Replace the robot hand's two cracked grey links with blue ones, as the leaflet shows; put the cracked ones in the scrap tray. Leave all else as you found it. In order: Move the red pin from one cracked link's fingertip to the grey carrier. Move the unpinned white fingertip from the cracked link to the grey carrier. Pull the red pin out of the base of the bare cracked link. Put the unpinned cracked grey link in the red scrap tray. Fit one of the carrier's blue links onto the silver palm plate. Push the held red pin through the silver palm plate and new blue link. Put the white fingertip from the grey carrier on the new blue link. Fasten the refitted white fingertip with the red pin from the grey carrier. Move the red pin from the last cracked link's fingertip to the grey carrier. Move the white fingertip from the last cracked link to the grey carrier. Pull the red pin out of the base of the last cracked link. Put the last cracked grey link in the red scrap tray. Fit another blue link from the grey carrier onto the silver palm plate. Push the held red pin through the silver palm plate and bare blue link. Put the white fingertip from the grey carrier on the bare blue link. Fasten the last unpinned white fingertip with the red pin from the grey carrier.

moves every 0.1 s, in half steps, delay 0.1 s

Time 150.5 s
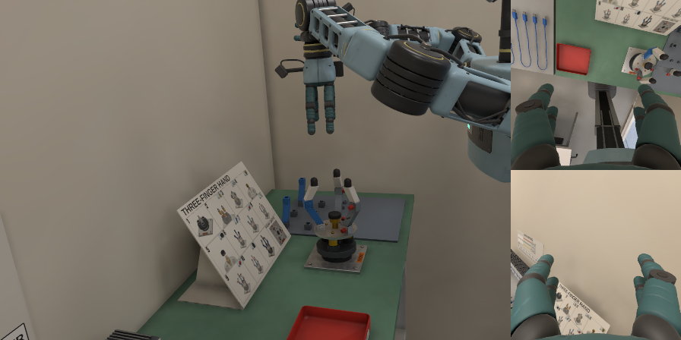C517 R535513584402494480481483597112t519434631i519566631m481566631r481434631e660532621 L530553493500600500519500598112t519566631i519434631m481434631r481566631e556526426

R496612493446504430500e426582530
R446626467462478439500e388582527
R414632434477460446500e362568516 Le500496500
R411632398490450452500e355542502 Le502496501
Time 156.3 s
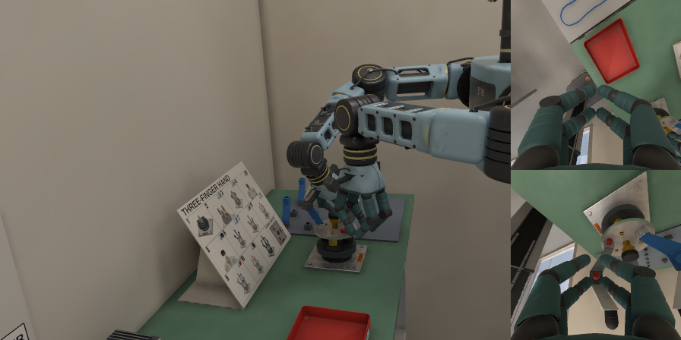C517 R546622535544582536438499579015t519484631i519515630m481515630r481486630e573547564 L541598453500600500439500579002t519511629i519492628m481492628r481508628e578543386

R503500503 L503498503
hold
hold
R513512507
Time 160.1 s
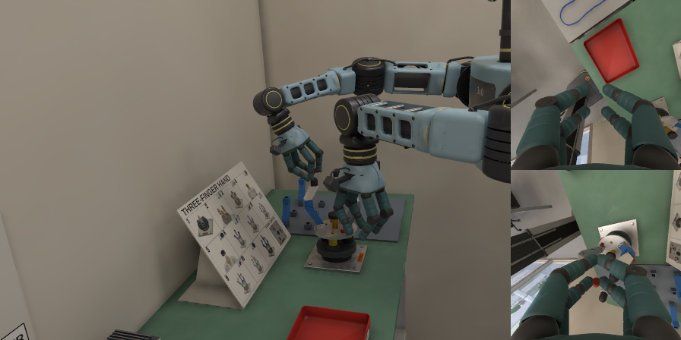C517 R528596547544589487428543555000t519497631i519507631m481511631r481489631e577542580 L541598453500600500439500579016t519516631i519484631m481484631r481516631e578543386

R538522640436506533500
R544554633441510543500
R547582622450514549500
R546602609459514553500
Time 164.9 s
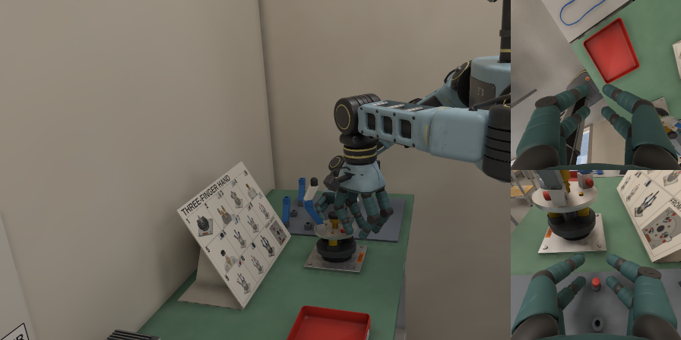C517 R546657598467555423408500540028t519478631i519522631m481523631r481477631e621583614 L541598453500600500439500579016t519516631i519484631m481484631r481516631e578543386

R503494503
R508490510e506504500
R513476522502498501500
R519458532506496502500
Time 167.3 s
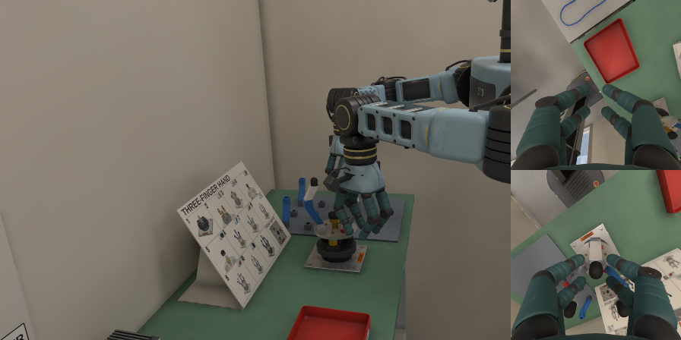C517 R552607547500600500421500438029t519478631i519522631m481523631r481477631e597561609 L541598453500600500439500579016t519516631i519484631m481484631r481516631e578543386

R504552501
R504530501
R502510501
hold
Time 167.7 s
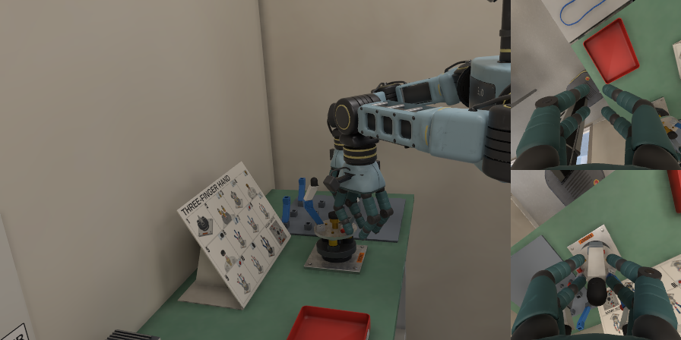C517 R552617547500600499422500438029t519478631i519522631m481523631r481477631e598565608 L541598453500600500439500579016t519516631i519484631m481484631r481516631e578543386

hold
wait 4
R503500503
hold
hold
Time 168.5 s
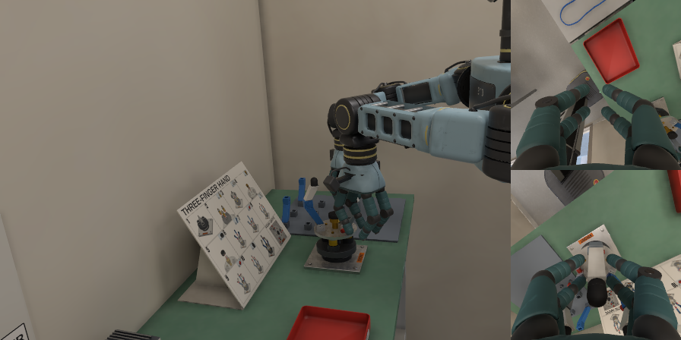C517 R552618547500600499422499438029t519478631i519522631m481523631r481477631e599565609 L541598453500600500439500579016t519516631i519484631m481484631r481516631e578543386

hold
Rt500505500i500495500m500495500r500505500
hold
Rt500505500i500495500m500495500r500505500
Rt500505500i500495500m500495500r500505500
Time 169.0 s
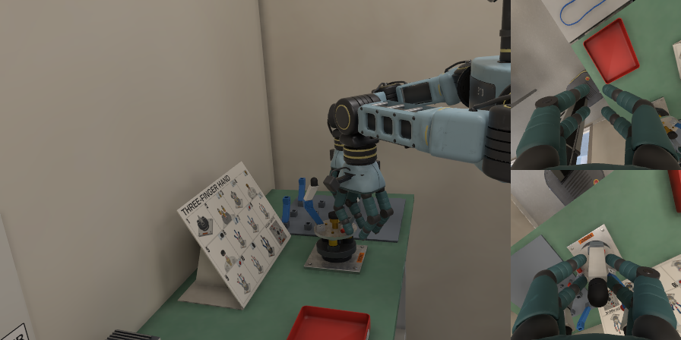C517 R552618548500600499422499438022t519481631i519520631m481520631r481480631e599565609 L541598453500600500439500579016t519516631i519484631m481484631r481516631e578543386

Rt500505500i500495500m500495500r500505500
Rt500501499i500498499m500499499r500501499
Rt500505498i500490496m500493497r500507497
Rt500509496i500483493m500487494r500513494
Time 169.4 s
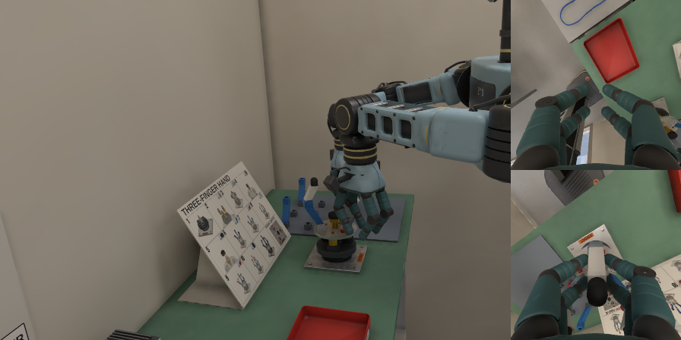C517 R552618548500600499422499438017t519484631i519518632m481515631r481485631e599565609 L541598453500600500439500579016t519516631i519484631m481484631r481516631e578543386

Rt500513495i500480491m500483493r500517493
R502498499
R502494499t500513495i500480492 L503500505
R502480501 L504510524
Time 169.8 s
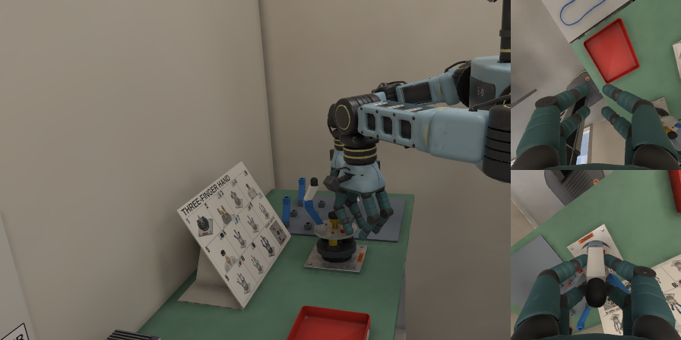C517 R552618547500600499422499438015t519485631i519516631m481506627r481494627e599565609 L541598453500600500439500579016t519516631i519484631m481484631r481516631e578543386

R502466501 L504522549502500501500
R502454501 L504536582506500502500
R501446504498506499500 L503546606508500500500
R495436519493518496500 L501552622508500500500
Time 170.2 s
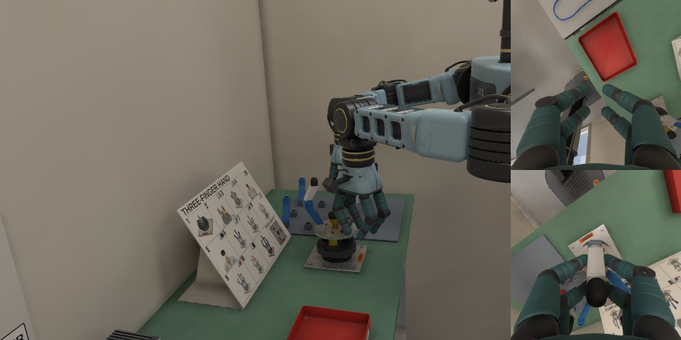C517 R552614547500600499422499438015t519485631i519516631m481506627r481494627e598564609 L541601458500600500439500579017t519516631i519484631m481484631r481516631e573543390

R486426538485532494500 L501556631510498503500
R475422566476548488500e530470528 L502558635510498503500e430516604
R466428592469562484500 L504558635510500503500e439522606
R458450615468574479500 L504556635510500503500e449526611
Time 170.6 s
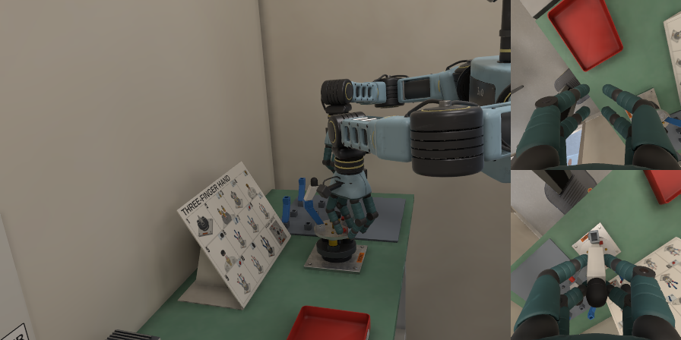C517 R550601553503600492412498452015t519485631i519516631m481506627r481494627e601560612 L541611482500600505439496579017t519516631i519484631m481484631r481516631e560545406

R456478629471578476500 L504556635512500501500e458532613
R458514632481574477500 L502558635512498501500e470536616
R461542628491566479500 L501558632512498503500
R465570617504556485500 L501558631512498503500
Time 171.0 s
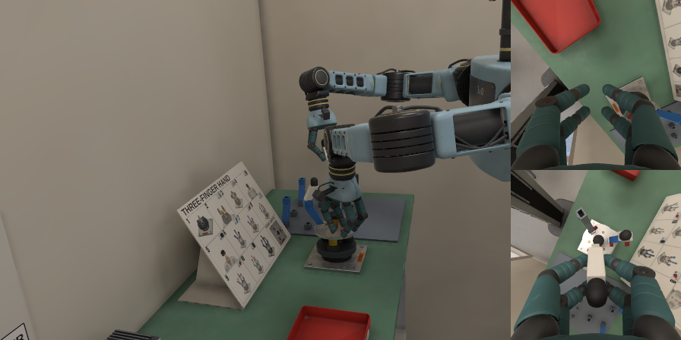C517 R543595571508596473401505490015t519485631i519516631m481506627r481494627e608558616 L541620503500600509439493579017t519516631i519484631m481484631r481516631e551550426

R472588608513548489500 L504558629512500503500
R477604597520538495500 L507558624510500503500
R481612588525530498500 L510556612510500503500
R484620578528522503500 L515550585
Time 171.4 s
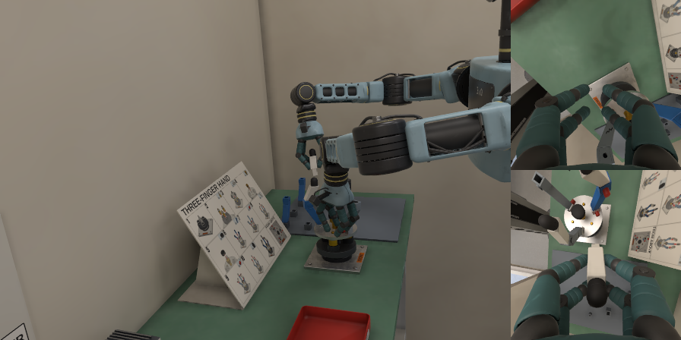C517 R535610594507596472405515526015t519485631i519516631m481506627r481494627e608561616 L540632529500599514438488578017t519516631i519484631m481484631r481516631e551558448

R486624569530516506500 L516542556507498504500
R490628562531506508500 L513526528
R492626554530500510500e488532484
R495612544527496509500 L504502499502500501500
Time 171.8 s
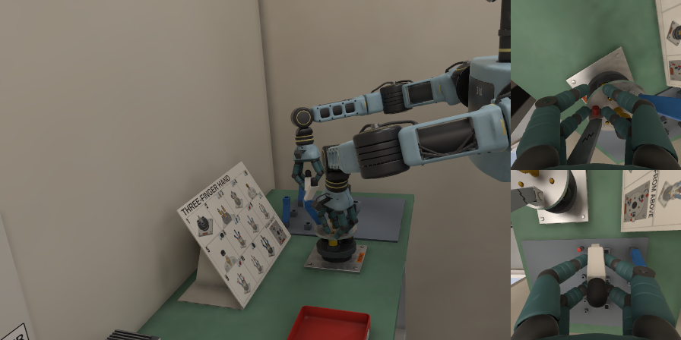C517 R532631608504599486408509539015t519485631i519516631m481506627r481494627e607567614 L543640542499598518438485577017t519516631i519484631m481484631r481516631e553564459

R498594532521494507500
R499574518
R502556507507496504500
R501534498
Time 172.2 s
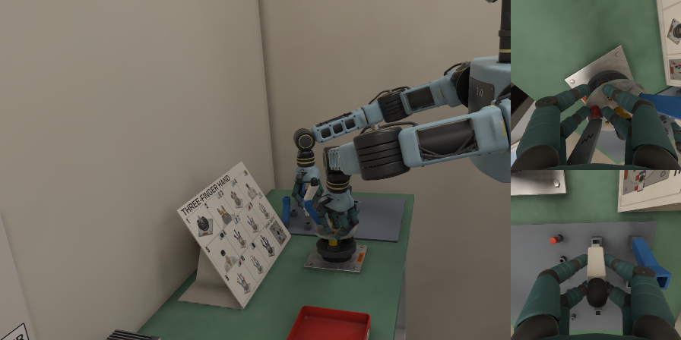C517 R531649615500600498407501538015t519485631i519516631m481506627r481494627e605572611 L543640542498598518438485577017t519516631i519484631m481484631r481516631e554564459

hold
hold
hold
hold
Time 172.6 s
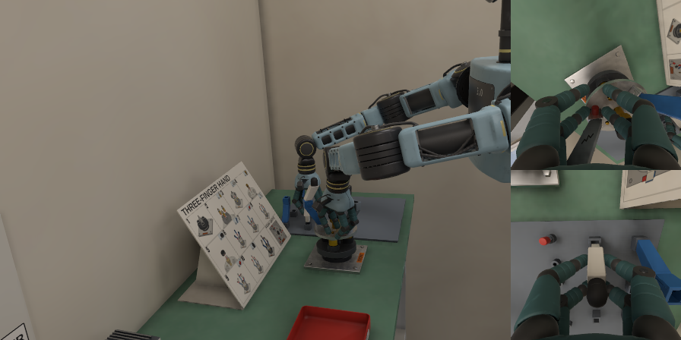C517 R531654616499600499407499537015t519485631i519516631m481506627r481494627e604573610 L543640542498598518438485577017t519516631i519484631m481484631r481516631e554564459

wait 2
R503496497 L501500496
R502496494 L500500494
hold
R502496494
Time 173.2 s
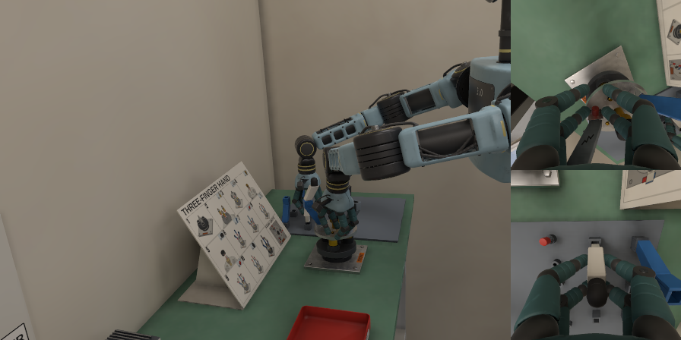C517 R531654615499600500407499537015t519485631i519516631m481506627r481494627e604573610 L543641542498598518438485577017t519516631i519484631m481484631r481516631e553564459

hold
L503498497
hold
R503500497 L502500499
R503508495502502501500 L506506502
R503516495 L509510504502500501500
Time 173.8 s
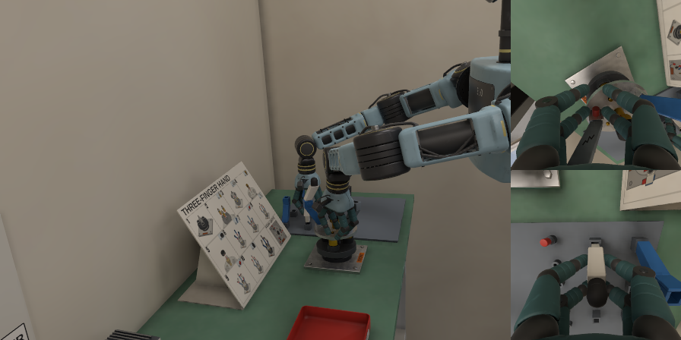C517 R531654615499600500407499537015t519485631i519516631m481506627r481494627e604573610 L543641542498598518438485577017t519516631i519484631m481484631r481516631e553564458

R503520495501502502500
R503522497 L504504501
R503524497
R502522499
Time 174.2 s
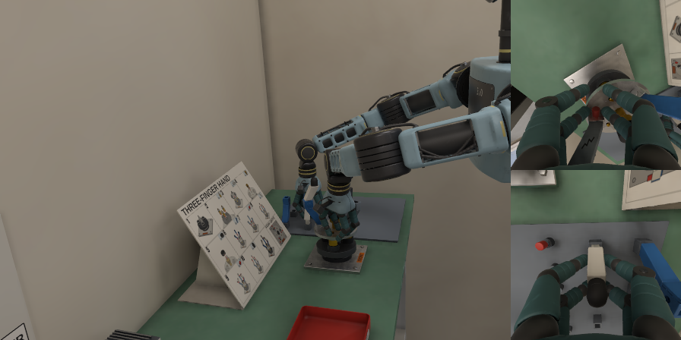C517 R531657615498600500407498538015t519485631i519516631m481506627r481494627e604575609 L544642543498598519438484577017t519516631i519484631m481484631r481516631e554565459

R502514499
hold
R503500497
hold
